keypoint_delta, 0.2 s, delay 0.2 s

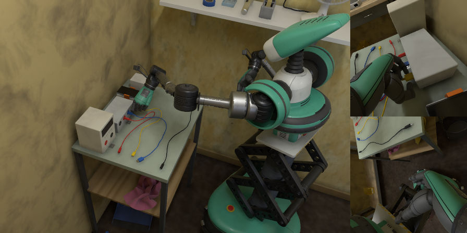R 424 978 1254, 7 24 -97, -62 77 15, 96, tips 15 -12 123, 21 106 124, 4 106 125, -13 107 122, -28 104 102. L -139 1063 1194, -32 94 10, 32 1 95, 12, tips 15 -27 108, 18 -64 108, 6 -44 65, -10 -43 57, -22 -42 52. Base. Camera 1901, 4 68 73, 100 -6 0

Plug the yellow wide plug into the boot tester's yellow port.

R500500500 L499500498502500505499500497t502500499i499493499m500500509r500502508l501502506 B500500500
